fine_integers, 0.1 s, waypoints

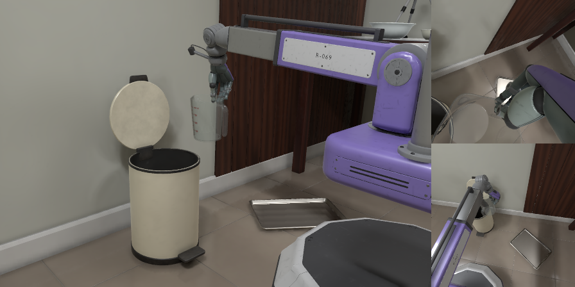R 742 -68 538, -11 27 -96, 39 -87 -29, 0, tips 15 42 121, 22 54 121, 2 53 121, -12 50 120, -27 53 107. Camera -247 886 787, 68 -67 -29, -69 -72 3
74198,-6805,53796,-27839,-5966,734,0,1509,4247,12113,2175,5369,12080,189,5295,12141,-1240,5047,11996,-2739,5262,10673

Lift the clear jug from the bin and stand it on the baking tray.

71905,-12674,53114,-27773,-4671,726,90,2209,7564,9911,1915,3352,11136,497,4215,11620,-1236,5022,11987,-2725,5341,10677
